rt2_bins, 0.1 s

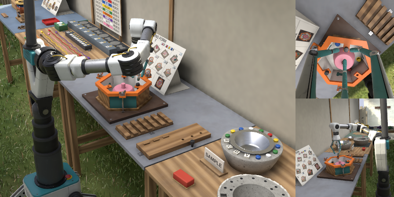R 498 -213 174, 0 1 -100, -100 -10 0, 42, tips 0 -27 200, 23 13 199, -24 14 200. Base. Camera -581 -1978 1138, 48 74 -47, 84 -55 -1

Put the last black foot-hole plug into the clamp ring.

0 128 109 125 127 128 132 194 128 128 128 128 128 128 128 128 128 128 128 128
